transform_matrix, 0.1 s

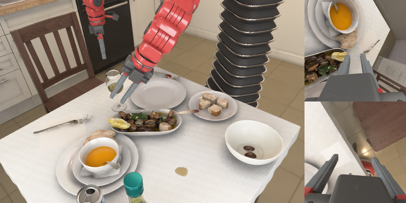R 662 113 135, 0 0 -100, 0 -100 0, 80. L 626 580 199, 57 -14 -81, 78 -20 59, 24. Camera 621 1200 641, -12 -78 -61, -98 20 -6
right matrix: 1.000 0.002 0.000 0.662 0.002 -1.000 -0.002 0.113 0.000 0.002 -1.000 0.135; gripper: 0.080
left matrix: 0.245 0.784 0.570 0.626 0.969 -0.199 -0.144 0.580 0.000 0.588 -0.809 0.199; gripper: 0.024

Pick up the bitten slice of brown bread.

right matrix: 1.000 0.001 0.000 0.662 0.001 -1.000 -0.002 0.113 0.000 0.002 -1.000 0.107
left matrix: 0.246 0.784 0.569 0.626 0.969 -0.199 -0.146 0.580 -0.001 0.588 -0.809 0.172
